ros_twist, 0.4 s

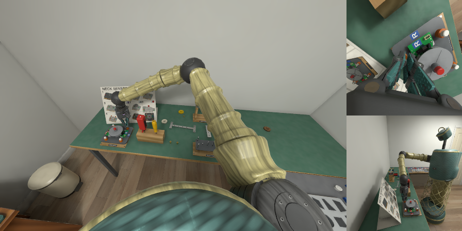R 804 50 75, -2 8 -100, -15 99 8, 8. Base. Head -24 44. Camera 125 -34 728, 66 -30 -69, -41 -91 0

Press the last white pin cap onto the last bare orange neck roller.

twist: {linear: {x: 0.000, y: 0.002, z: -0.004}, angular: {x: -0.09, y: -0.02, z: 0.00}}
gripper: {position: 0.000}
cmd_vel: {linear: {x: 0.000, y: 0.000}, angular: {z: 0.000}}
head: {pan: 0.00, tilt: 0.00}
